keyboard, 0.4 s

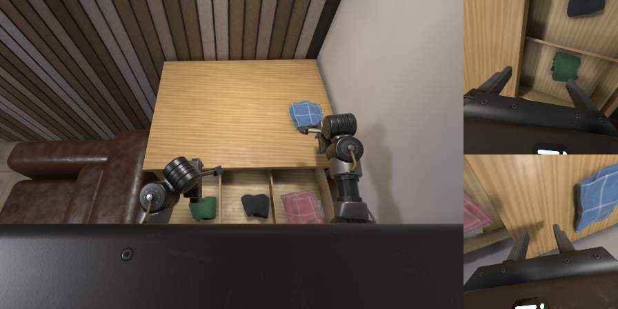R 345 692 415, 13 95 28, -3 -27 96, 49. L -113 686 254, 7 96 27, 2 26 -96, 110. Base. Head 0 62. Camera 1577, 0 88 47, 100 0 0

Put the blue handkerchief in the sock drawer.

R> d9 f14 w56 j1
